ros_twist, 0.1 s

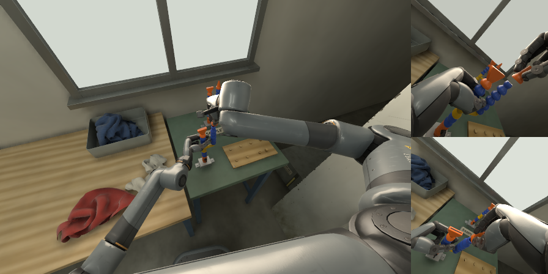R 549 -120 1111, 7 -2 -100, 99 8 7, 8, tips 17 33 123, 24 56 124, 6 59 125, -14 43 58. L 546 -93 995, 34 -92 -17, -94 -35 -1, 3, tips 17 -37 123, 24 -58 125, 6 -57 124, -13 -40 64. Base. Head -10 51. Camera 125 -13 1541, 62 -11 -78, -17 -98 0

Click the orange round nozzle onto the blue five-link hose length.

right_twist: {linear: {x: 0.000, y: 0.000, z: 0.000}, angular: {x: 0.00, y: 0.00, z: 0.00}}
right_gripper: {position: 0.000}
right_thumb: {thumb_x: 0.000, thumb_y: -0.012, thumb_z: 0.000}
right_index: {index_x: 0.000, index_y: 0.000, index_z: 0.000}
right_middle: {middle_x: 0.000, middle_y: 0.000, middle_z: 0.000}
right_ring: {ring_x: 0.000, ring_y: 0.000, ring_z: 0.000}
left_twist: {linear: {x: 0.000, y: 0.000, z: 0.000}, angular: {x: 0.00, y: 0.00, z: 0.00}}
left_gripper: {position: 0.002}
left_thumb: {thumb_x: 0.000, thumb_y: 0.000, thumb_z: 0.000}
left_index: {index_x: 0.000, index_y: 0.000, index_z: 0.000}
left_middle: {middle_x: 0.000, middle_y: 0.000, middle_z: 0.000}
left_ring: {ring_x: 0.000, ring_y: 0.000, ring_z: 0.000}
cmd_vel: {linear: {x: 0.000, y: 0.000}, angular: {z: 0.00}}
head: {pan: 0.00, tilt: 0.00}
